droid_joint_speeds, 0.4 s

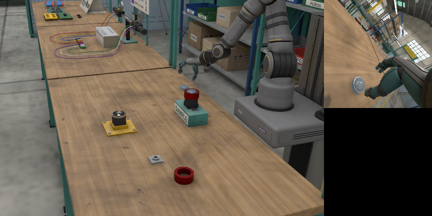R joints 103 20 36 135 -8 -27 -21, 260 -396 76, 9 -36 -93, 64 -69 33, 58, tips 13 4 105, 20 74 105, 5 75 105. Torso joints 574. Base. Camera 887 1089 653, -29 -86 -42, -95 32 2

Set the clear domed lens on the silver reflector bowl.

[-0.01, 0.01, -0.01, 0.00, 0.00, -0.01, -0.01, 0.29, 0.000, 0.000, 0.000, 0.000, 0.000, 0.000, 0.000, 0.000, 0.000, 0.000, 0.000, 0.000, 0.000]
